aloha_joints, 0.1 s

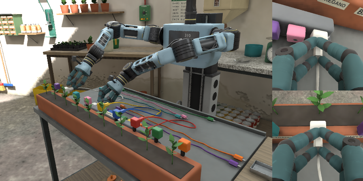R joints 109 55 -123 96 -125 39 -27, 659 -298 138, 74 1 -67, 1 -100 0, 0, tips 19 -2 130, 19 7 132, -19 9 130, -19 -7 130. L joints 88 -12 -115 69 -143 57 32, 577 -167 59, 76 -21 -61, 1 -94 34, 0, tips 19 3 130, 19 -6 132, -19 -7 131, -19 9 131. Torso joints 650. Base. Camera 1146 689 478, -65 -68 -34, -72 70 -3
[1.533, -0.218, -2.015, 1.210, -2.490, 0.987, 0.554, 0.00, 0.019, 0.003, 0.130, 0.019, -0.006, 0.132, -0.019, -0.007, 0.131, -0.019, 0.009, 0.131, 1.895, 0.964, -2.144, 1.681, -2.188, 0.677, -0.463, 0.00, 0.019, -0.002, 0.130, 0.019, 0.007, 0.132, -0.019, 0.009, 0.130, -0.019, -0.007, 0.130, 0.650, 0.000, 0.000, 0.000]

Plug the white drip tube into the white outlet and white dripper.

[1.537, -0.215, -2.013, 1.218, -2.488, 0.989, 0.554, 0.13, 0.019, 0.022, 0.131, 0.019, -0.020, 0.130, -0.019, -0.020, 0.130, -0.019, 0.020, 0.130, 1.899, 0.967, -2.144, 1.686, -2.181, 0.681, -0.469, 0.13, 0.019, -0.021, 0.130, 0.019, 0.020, 0.130, -0.019, 0.020, 0.130, -0.019, -0.020, 0.130, 0.650, 0.000, 0.000, 0.000]
